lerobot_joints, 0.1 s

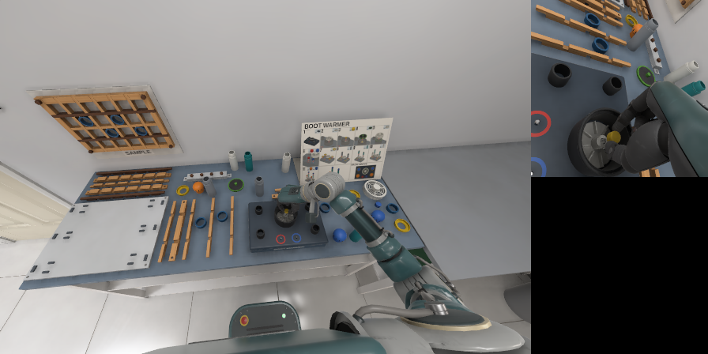R joints 11 39 -23 114 58 -72 -28, 440 -118 119, 0 0 -100, 49 87 0, 5, tips 15 31 124, 16 59 125, 7 44 68, -10 41 60, -21 40 54. Torso joints 791. Base. Camera 128 -11 726, 62 -6 -78, -9 -100 0
{"j1.pos": 10.9, "j2.pos": 38.7, "j3.pos": -22.5, "j4.pos": 113.7, "j5.pos": 58.2, "j6.pos": -71.8, "j7.pos": -28.2, "grip.pos": 5, "thumb_x.pos": 15.1, "thumb_y.pos": 31.5, "thumb_z.pos": 124.1, "index_x.pos": 15.7, "index_y.pos": 58.8, "index_z.pos": 125.2, "middle_x.pos": 6.5, "middle_y.pos": 44.1, "middle_z.pos": 68.0, "ring_x.pos": -9.7, "ring_y.pos": 40.9, "ring_z.pos": 59.8, "little_x.pos": -21.1, "little_y.pos": 40.1, "little_z.pos": 54.1, "t1.pos": 790.9, "forward.pos": 0.0, "left.pos": 0.0, "turn_left.pos": 0.0}

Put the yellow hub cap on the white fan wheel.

{"j1.pos": 9.9, "j2.pos": 38.2, "j3.pos": -23.1, "j4.pos": 112.0, "j5.pos": 57.4, "j6.pos": -69.9, "j7.pos": -29.7, "grip.pos": 0, "thumb_x.pos": 15.2, "thumb_y.pos": 35.1, "thumb_z.pos": 123.2, "index_x.pos": 15.9, "index_y.pos": 55.5, "index_z.pos": 124.2, "middle_x.pos": 6.4, "middle_y.pos": 44.0, "middle_z.pos": 67.7, "ring_x.pos": -9.8, "ring_y.pos": 41.1, "ring_z.pos": 59.4, "little_x.pos": -20.0, "little_y.pos": 39.3, "little_z.pos": 55.0, "t1.pos": 791.0, "forward.pos": -0.1, "left.pos": -0.1, "turn_left.pos": 0.0}
